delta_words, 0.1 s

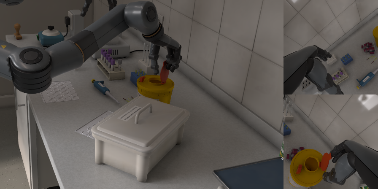R 106 455 1182, 6 100 3, 80 -6 60, 40, tips 17 19 124, 26 75 125, 6 75 125, -13 40 67. L -132 363 1464, 0 100 0, -92 0 -39, 96, tips 17 13 122, 29 -106 123, 6 -107 125, -18 -107 121. Camera 652, 3 42 91, 100 -8 0

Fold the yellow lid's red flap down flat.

R left 24 down 7 away 13 tipaway 0 open 1t500500500i500500500m500500500r500500500 L right 0 tipaway 0
